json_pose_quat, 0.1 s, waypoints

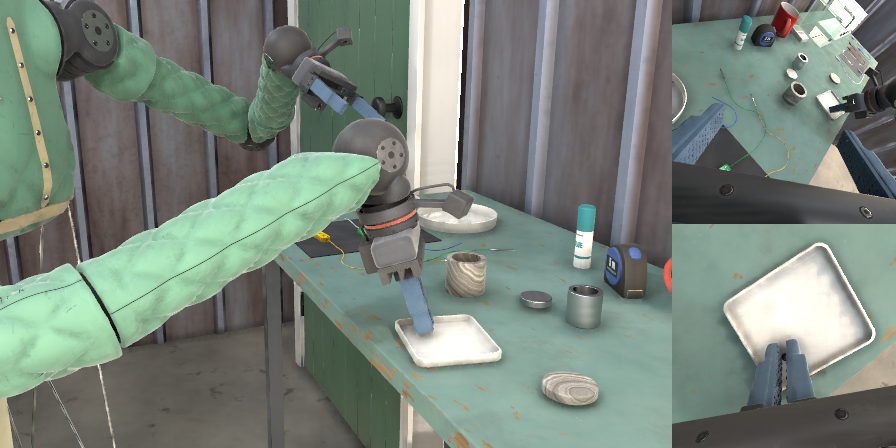R 848 -36 21, 30 8 -95, 26 -97 0, 7. L 630 299 218, 81 -35 -47, -21 -92 32, 110. Camera 1069 -800 372, -39 88 -28, 92 40 0
{"right": {"position": [0.848, -0.036, 0.021], "rotation": [0.020, -0.979, -0.128, -0.158], "gripper": 0.007}, "left": {"position": [0.630, 0.299, 0.218], "rotation": [0.196, 0.856, -0.014, 0.478], "gripper": 0.110}}

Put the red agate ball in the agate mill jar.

{"right": {"position": [0.852, 0.013, 0.068], "rotation": [0.022, -0.978, -0.131, -0.162], "gripper": 0.006}}
